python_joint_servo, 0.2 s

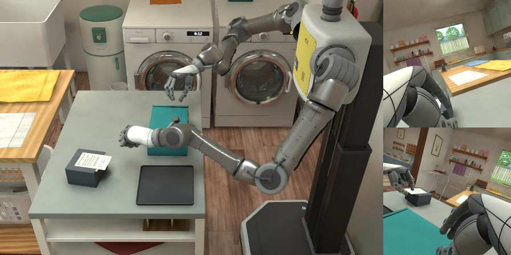R joints 37 55 -62 127 5 -51 86, 590 -97 147, 24 40 -88, 92 19 34, 20, tips 16 32 134, 25 68 135, 6 69 135, -11 68 131. L joints 26 26 -27 95 13 -37 46, 766 162 117, 45 -41 -79, -87 0 -50, 8, tips 16 -33 133, 17 -68 134, 7 -47 79, -11 -43 71. Torso joints 825. Base. Camera 565 1401 1084, -2 -81 -59, -100 2 0
right.servo_j([0.641, 0.957, -1.084, 2.214, 0.094, -0.881, 1.500])
right.gripper.move(0.020)
right.move_thumb(0.016, 0.032, 0.134)
right.move_index(0.025, 0.068, 0.135)
right.move_middle(0.006, 0.069, 0.135)
right.move_ring(-0.011, 0.068, 0.131)
left.servo_j([0.458, 0.456, -0.463, 1.659, 0.221, -0.650, 0.808])
left.gripper.move(0.008)
left.move_thumb(0.016, -0.033, 0.133)
left.move_index(0.017, -0.068, 0.134)
left.move_middle(0.007, -0.047, 0.079)
left.move_ring(-0.011, -0.043, 0.071)
torso.move(0.825)
base.move(0.000, 0.000, 0.000)

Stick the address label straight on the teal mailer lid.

right.servo_j([0.712, 1.025, -1.108, 2.147, 0.258, -0.694, 1.443])
right.gripper.move(0.017)
right.move_thumb(0.016, 0.035, 0.134)
right.move_index(0.024, 0.065, 0.134)
right.move_middle(0.006, 0.068, 0.135)
left.servo_j([0.409, 0.447, -0.432, 1.594, 0.107, -0.482, 0.744])
left.gripper.move(0.014)
left.move_thumb(0.015, -0.028, 0.134)
left.move_index(0.017, -0.072, 0.136)
left.move_middle(0.007, -0.047, 0.081)
torso.move(0.826)
